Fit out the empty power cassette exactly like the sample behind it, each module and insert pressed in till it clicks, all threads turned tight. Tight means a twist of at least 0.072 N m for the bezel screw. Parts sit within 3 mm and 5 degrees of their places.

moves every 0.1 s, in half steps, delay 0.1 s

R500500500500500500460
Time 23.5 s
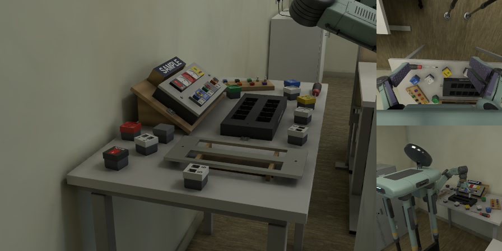C521 R639559595500600500471500404120e577527535

R490500491500492500460
R476502475500480500460
R455508455500464500460
R432514433500446500460
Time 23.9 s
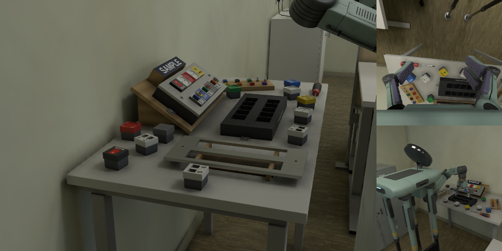C521 R635559591500600500480500402104e576528531

R418520417500434500460
R411522410500428500460
R407524406498424501468e527516338
R411522410498426501500e557488333
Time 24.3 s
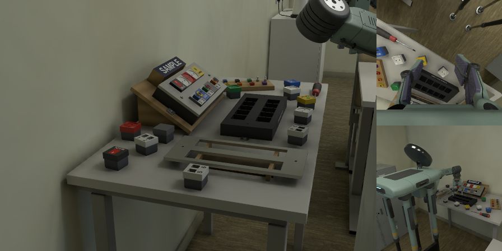C521 R618564574500600501528501404068e575532503

R407524406498424501500e585470334
R408524408498424501500e584484360
R409524410498426501500e572510390
R406526407500424500500e569522406
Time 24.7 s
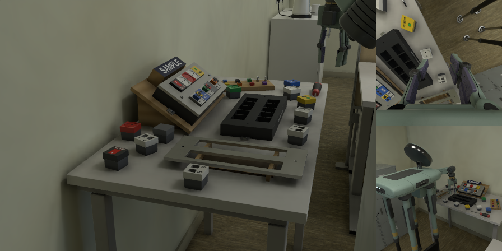C521 R598569555500600500575500434050e590530470

R408526408500426500500
R408526408498424501500
R409526410499426503500
R409528410499426503500
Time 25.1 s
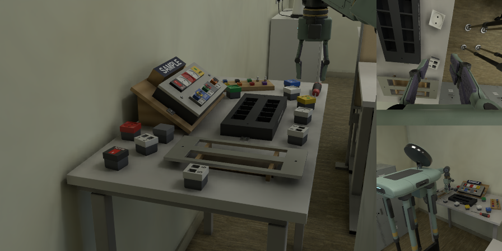C521 R579575535501600501599499483050e604535452

R406530407498424501500
R409528410498426501500
R407530411499426503500
R408530413499428503500
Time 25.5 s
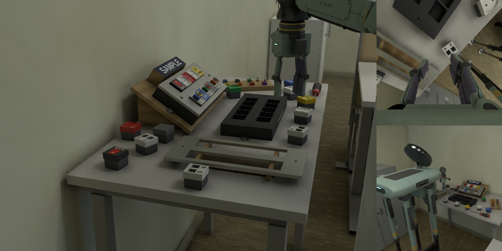C521 R560581515501600501593498538050e613537445

R409532410498426501500
R406534409496426501500
R415534421497434503500
R428532433499442503500
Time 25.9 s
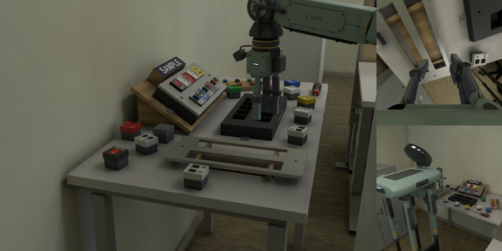C521 R540588496501600501560499580050e614538444

R444528448499456503500
R460522468499470503500
R475518484499484503500
R487514494498494501500
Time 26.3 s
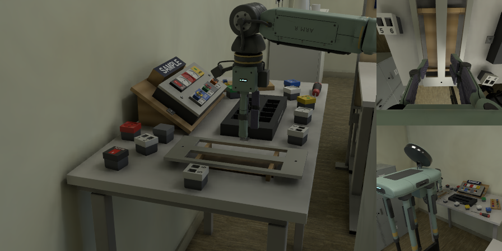C521 R530593486501600501534499594050e611540445

R495512498498498501500
hold
R501504502
hold
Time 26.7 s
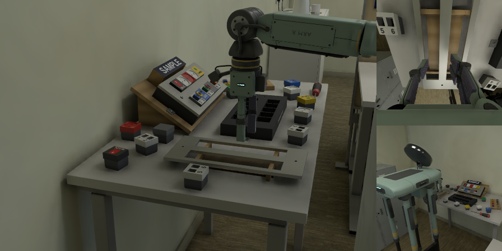C521 R529595485500600500533500595050e610541446

hold
hold
R479488508503500509500
R459478515507500519500
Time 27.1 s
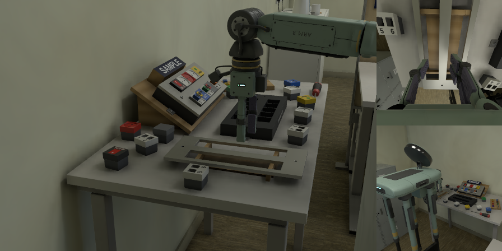C521 R529595485500600500533500594050e610541446

R455484517508500521500
R461496515507500519500
R471504509505500513500
R487508505503500507500
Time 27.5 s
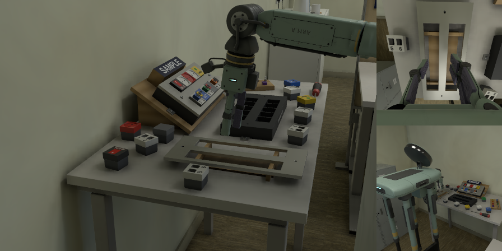C521 R520593489486599505533500595050e609543446

R496510501
hold
R500504500
hold
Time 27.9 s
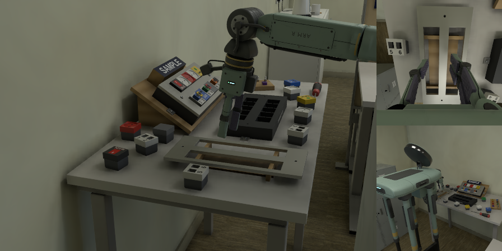C521 R519594489484598506533500595050e610544445

hold
hold
R509514501498502494500
R520532501495502487500
R525544504494502483500
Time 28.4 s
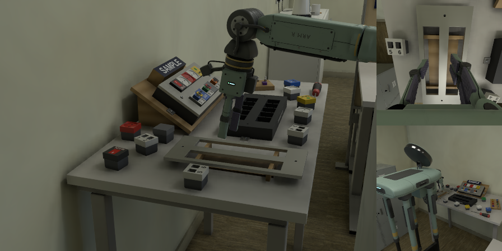C521 R520595489485599506533500594050e609544445

R526548505493500481500
R523542504494500485500
R518536502496500489500
R509528501
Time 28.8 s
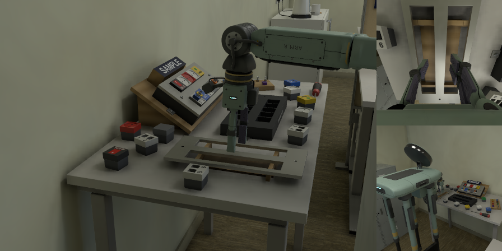C521 R525605490497600501534500594050e607546447

R503524501499498498466
R500514500499500498500
hold
R500500500500502500500
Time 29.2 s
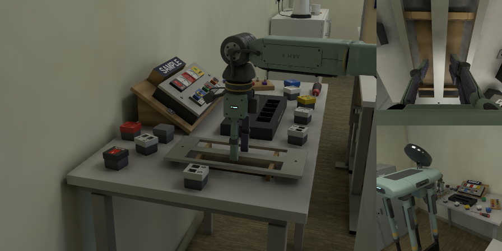C521 R526610490500600500533500594045e606548447

hold
hold
hold
hold
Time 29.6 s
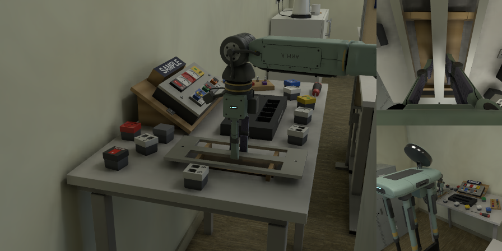C521 R526610490500600500534500594027e606548447

hold
R500486500
R500470500
R503444507500504500500
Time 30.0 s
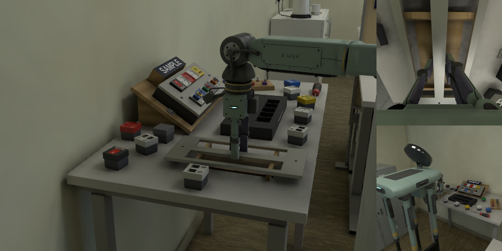C521 R526609490500600500534500594027e606548447

R508426521500512500500
R514416550500528500500
R524420581500544500500
R531438606500556500500
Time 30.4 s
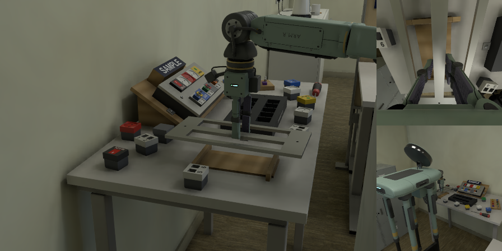C521 R528596495500600500543500590027e605541449

R533462618500562500500
R535482622500566500500
R536494625500566500500
R538506625500566500500
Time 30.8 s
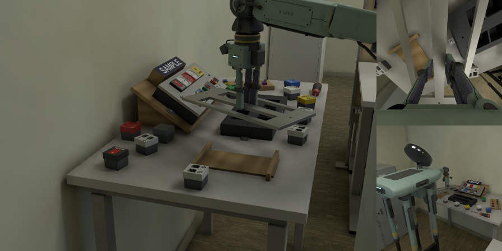C521 R535586519500600500579500562027e599537456

R537512623502566499500
R535520623502568499500
R535526622502566499500
R534532613500560500500
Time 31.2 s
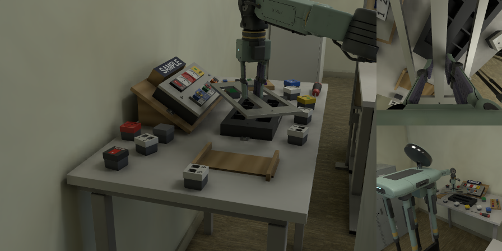C521 R542589545500600500599500517027e588538468

R530534598500552500500
R524534576502540499500e468528551
R516528554502530499500
R510522533502518499500
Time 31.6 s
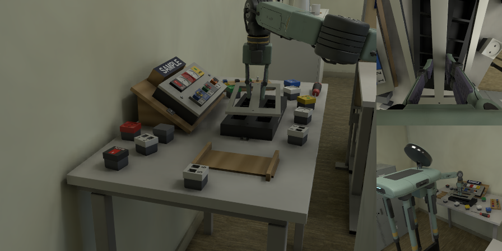C521 R549596566500600499597500477027e579543482

R505518519500510500500
R503514509
R501510504
R500506500
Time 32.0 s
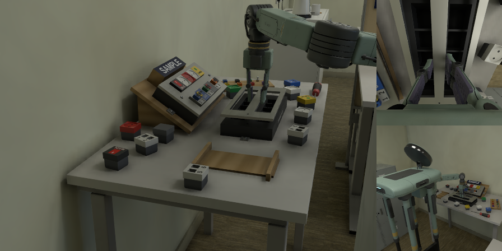C521 R550601572500600499595500468027e577546486

R500504500
hold
R500500500
hold
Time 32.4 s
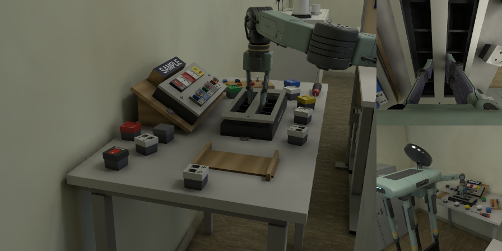C521 R550602572500600500595500468027e577546486

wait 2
R501504497500502500500
R502510495
R502512495501502502500
R500510496
